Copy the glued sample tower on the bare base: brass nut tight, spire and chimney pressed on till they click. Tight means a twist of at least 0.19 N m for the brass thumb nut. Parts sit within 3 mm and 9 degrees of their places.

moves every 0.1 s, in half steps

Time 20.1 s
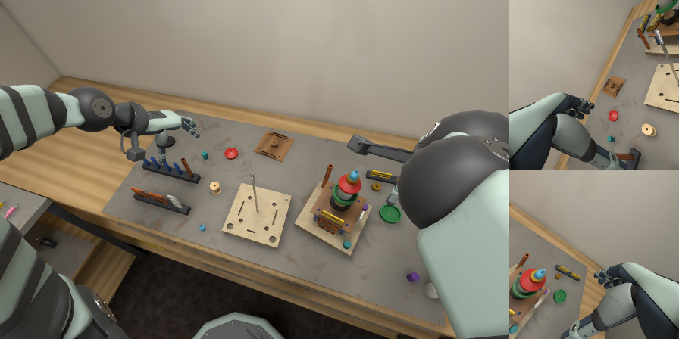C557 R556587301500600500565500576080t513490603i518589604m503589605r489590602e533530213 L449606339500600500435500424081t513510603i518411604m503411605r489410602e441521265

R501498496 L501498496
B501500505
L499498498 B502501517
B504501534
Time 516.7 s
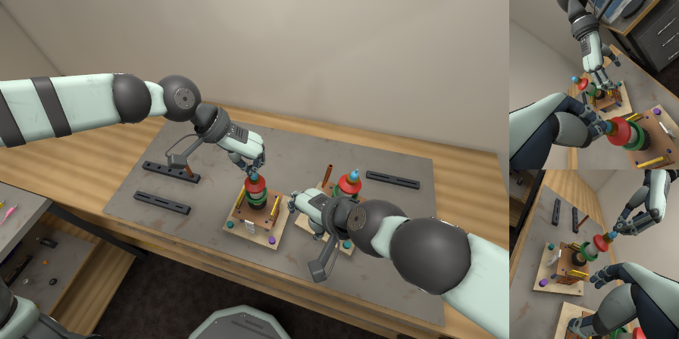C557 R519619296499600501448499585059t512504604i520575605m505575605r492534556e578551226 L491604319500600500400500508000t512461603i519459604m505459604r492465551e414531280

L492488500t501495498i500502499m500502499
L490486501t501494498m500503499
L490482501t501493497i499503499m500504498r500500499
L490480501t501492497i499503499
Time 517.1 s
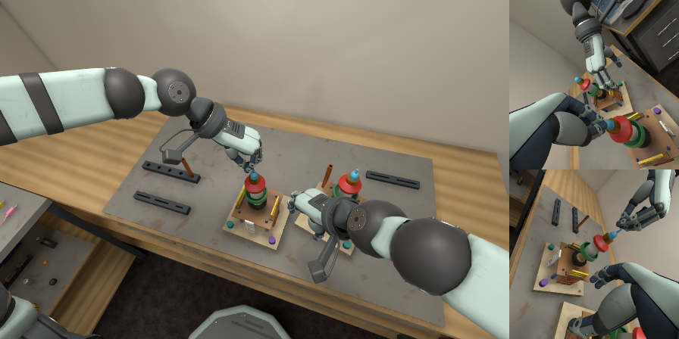C557 R519619295499600501448499585059t512504604i520575605m505575605r492534556e578551226 L489601320501600500400501508000t513460603i519459604m505459604r492465551e413530279

L492480500t502491496i499504499m499505498
L494488500t502490495i499504498m499505497r500500499
Lt502489495i499505498m499506497
L498498499t502488494m500506496r500499498
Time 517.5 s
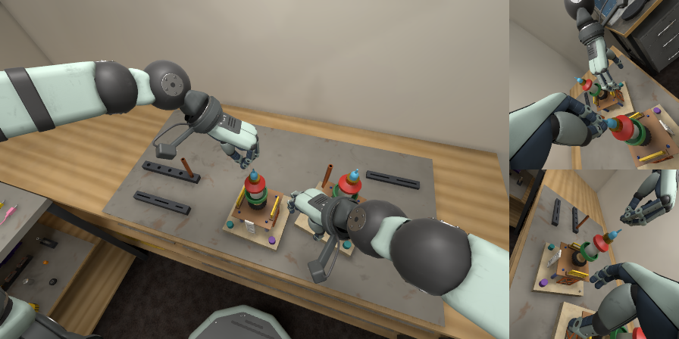C557 R519619295499600501448499585059t512504604i520575605m505575605r492534556e578551226 L488599320501600500400500508000t513459602i519461604m505460604r492465550e412530278

Lt502487494i499505498m500507496
L498498499
L486498502t500492496i499502498m498504497r500501501
L473498508t499500500i500498500m499501499r500501504e481504505
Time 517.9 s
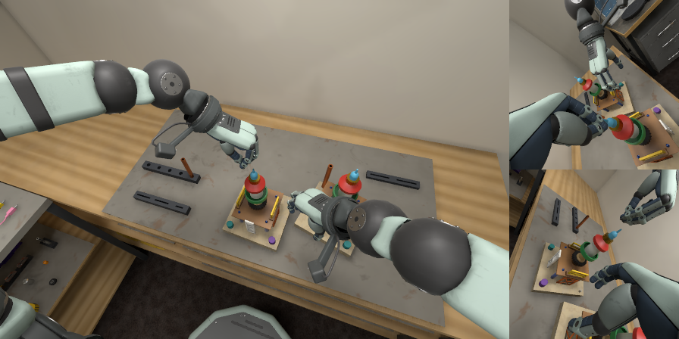C557 R519619295499600501448499585059t512504604i520575605m505575605r492534556e578551226 L487598321500600500400500508000t514459602i519461604m507459604r492464548e411530278

L460500513t499510502i501492502m499493501r500501505e474506505
L452502520t499508502i501495502m500496501r500501505e475508507
L447510525500504500500t500511502i501493501m500493501r500501504
L446518530500510500500t500505501i500498500m500497501
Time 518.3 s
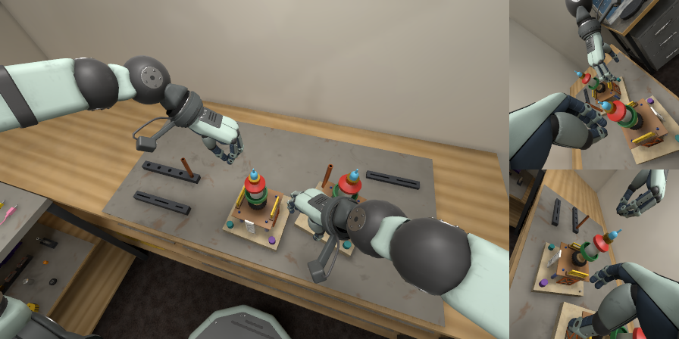C557 R518619295499600501448499585059t512504604i520575605m505575605r492534556e578551226 L478599325501600500400501509000t513466604i520454605m506454605r492466554e405531279

L444532537500520500500t500506500i500495500m500495500
L439542542500526500500t500502500i500499500m500498500
L440546544500530500500t500504500i500496500m500496500
L439544542500530500500t500502500i500498500m500498500
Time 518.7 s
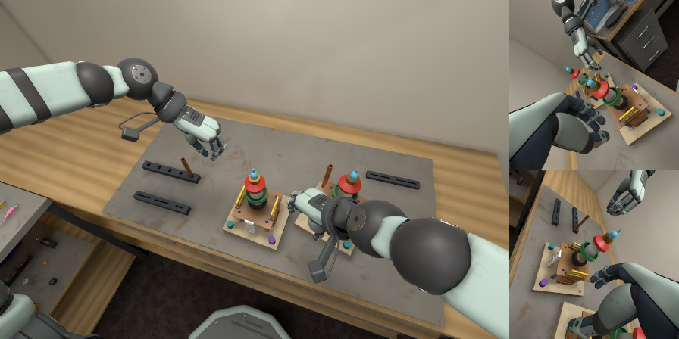C557 R519619296499600501448499585059t512504604i520575605m505575605r492534556e578551226 L466607334501600500403501526008t513471604i520451605m506450605r492466556e403537286

L438542538501528502500t500505500i500495500m500495500
L438540536501528502500t500501500i500499500m500499500
L438542536500530500500t500504500i500496500m500496500
L440544538500530500500t500502500i500498500m500499500
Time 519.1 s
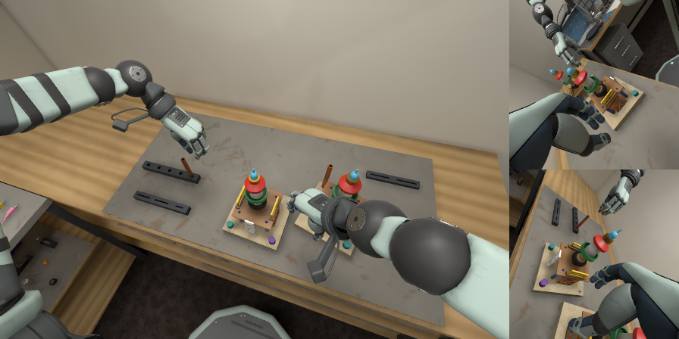C557 R518619295499600501448499585059t512504604i520575605m505575605r492534556e578551226 L453616342501600500411501546015t512474604i520447605m506447605r492466556e402545295

L442548537500526500500t500505500i500495500m500495500
L447548532500522500500t500506500i500494500m500494500
L457542525
L469534517
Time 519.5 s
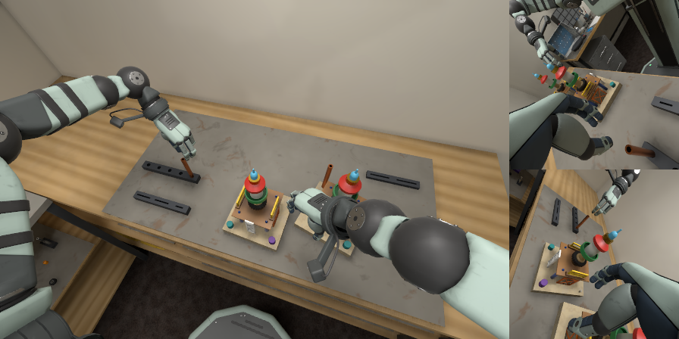C557 R518619296499600501448499585059t512504604i520575605m505575605r492534556e578551226 L443626350501600499419501559027t512480604i520441605m506441605r492466556e402556302

L475530513502500501500
L478530510
L487528506
L494526502500500500500
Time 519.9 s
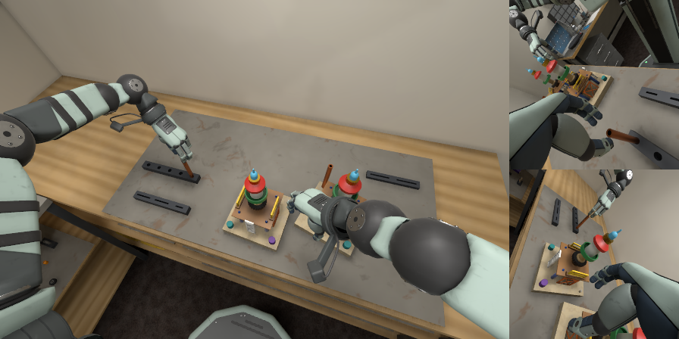C557 R518619295499600501448499585059t512504604i520575605m505575605r492534556e578551226 L438633352500600500419500559029t512481604i520440605m506440605r492466556e401561304

L498520501
L499514498
hold
hold
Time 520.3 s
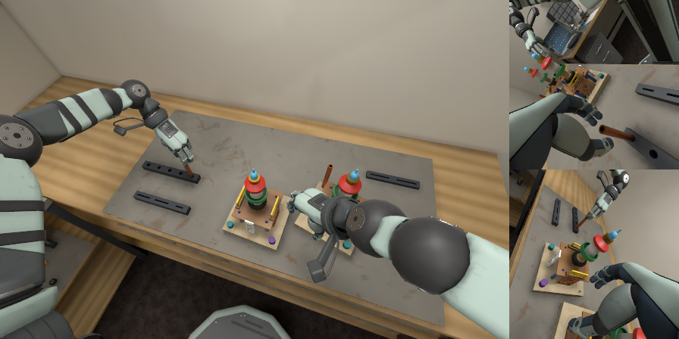C557 R518619296499600501448499585059t512504604i520575605m505575605r492534556e578551226 L438636353500600500419500559029t512481604i520440605m506440605r492466556e402563305

hold
hold
hold
L501498498
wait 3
L501510498
L500518500
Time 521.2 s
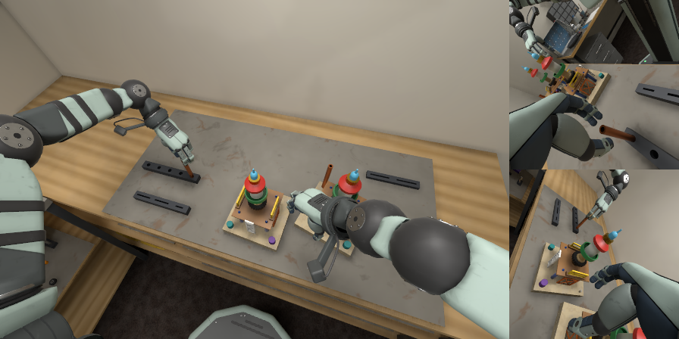C557 R518619295499600501448499585059t512504604i520575605m505575605r492534556e578551226 L438637353500600500419500559029t512481604i520440605m506440605r492466556e402563305

L500518500
L499512498
L499506496
hold
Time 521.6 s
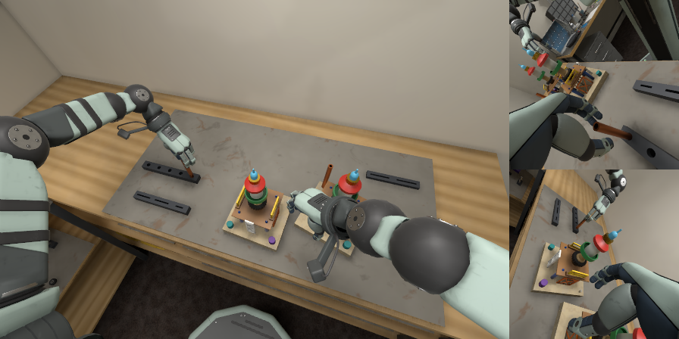C557 R518619296499600501448499585059t512504604i520575605m505575605r492534556e578551226 L438640353500600500419500559029t512481604i520440605m506440605r492466556e402565306

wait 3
L499498496t500498500i500502500m500502500
Lt500495500i500505500m500505500
hold
L501498496t500496500i500505500m500505500
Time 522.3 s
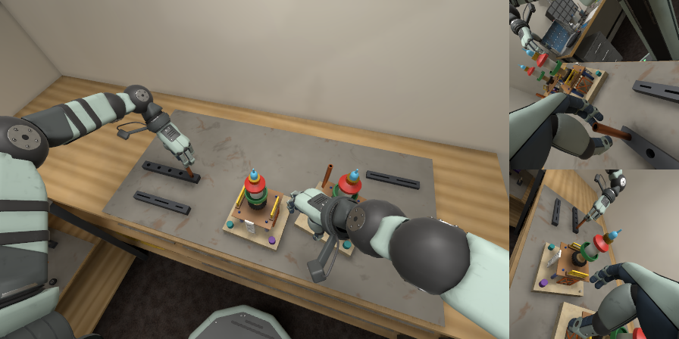C557 R518619296499600501448499585059t512504604i520575605m505575605r492534556e578551226 L438640353500600500419500559022t512478604i520444605m506444605r492466556e402564306

Lt500496500i500505500m500505500
Li500505500m500505500
L499498498t500497500i500505500m500505500
Lt500496500i500505500m500505500
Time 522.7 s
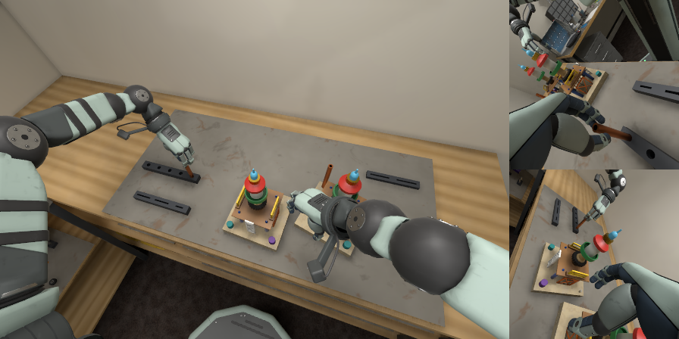C557 R518619296499600501448499585059t512504604i520575605m505575605r492534556e578551226 L438640353500600500419500559012t513474604i520449605m506449605r492466556e402564306

Lt500496500i500505500m500505500
Lt500496500i499506500m500505500
Lt500499500i499503500m500501500
Lt501494498i499502498m499502498r500500499
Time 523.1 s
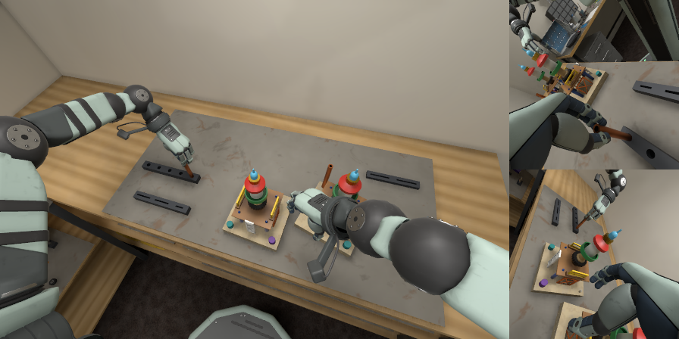C557 R518619295499600501448499585059t512504604i520575605m505575605r492534556e578551226 L438640353500600500419500559007t512473605i520453606m506453606r492466556e402564306

Lt501489497i499503498m499503498r500500497
Lt501491497i499502498
Lt501494498m500503499
Lr500500498
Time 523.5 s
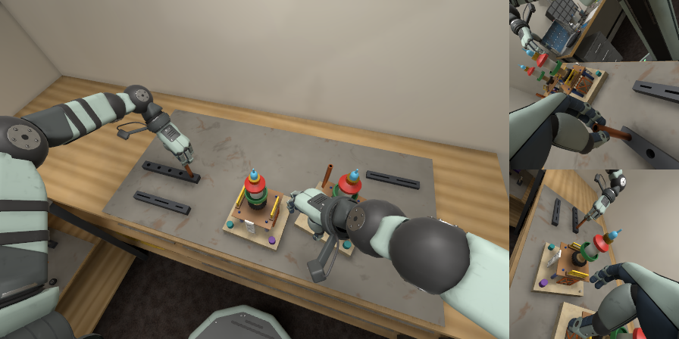C557 R518619296499600501448499585059t512504604i520575605m505575605r492534556e578551226 L438640353500600500419500559006t513471604i520452605m505452605r492466553e402564306

L501492496t500495499r500500498
L499488496r500500498
L499482498
L499478498
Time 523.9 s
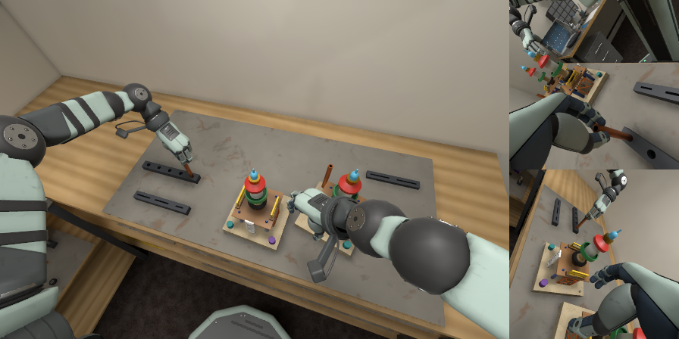C557 R518619296499600501448499585059t512504604i520575605m505575605r492534556e578551226 L438638353500600500419500559007t512472605i520452605m505453605r492466551e402563305

L501472498t500494498r500499499
L501468496
L505462496r500499499
L513458496r500499499
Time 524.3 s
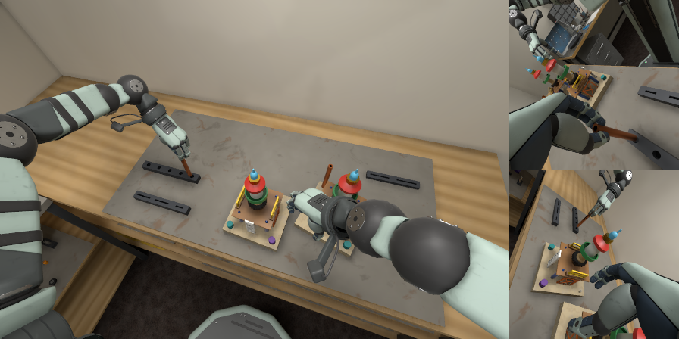C557 R518619296499600501448499585059t512504604i520575605m505575605r492534556e578551226 L438632353500600500419500559006t512472604i520452605m505453605r492465550e401560304

L532466495500504500500
L550478494500508500500t501493498r500499499
L562490493500512500500
L566496492500512500500
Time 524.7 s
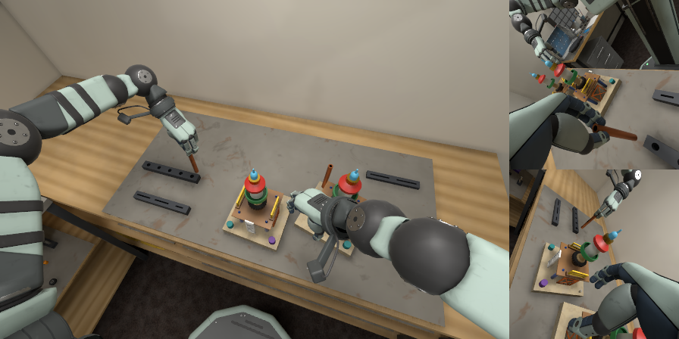C557 R518619296499600501448499585059t512504604i520575605m505575605r492534556e578551226 L447627352500600500422500563006t512471604i520452605m505453605r492464549e406559304

L569496493501512502500i500504499m500504498r500500499
L569496495501510502500
L571496492502510499500
L568498491502512499500t500492498
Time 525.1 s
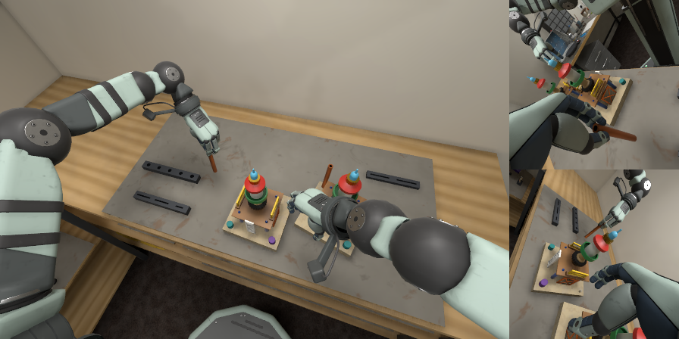C557 R518619296499600501448499585059t512504604i520575605m505575605r492534556e578551226 L462626351499600500427499569006t512471604i520453605m505453605r492464548e415562307

L568498489502512499500
L569496487500510500500
L568496483500508500500
L566498477
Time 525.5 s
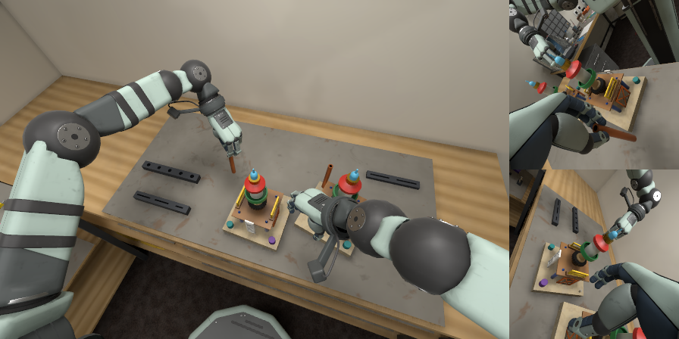C557 R519619296499600501448499585059t512504604i520575605m505575605r492534556e578551226 L475626349499600501433499574006t512471604i521453605m505453605r492464548e425565308

L565500473
L567502473
L568502470
L567502471500502500500
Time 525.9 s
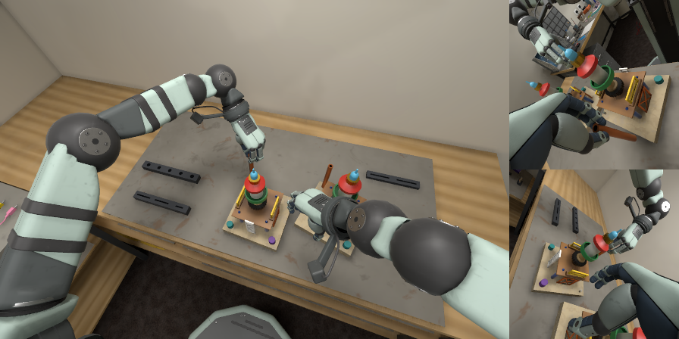C557 R519619295499600501448499585059t512504604i520575605m505575605r492534556e578551226 L491626343499600501433499575006t512471604i521453605m505453605r492464548e433566307

L564500469
L566500469
L565498471
L563500472
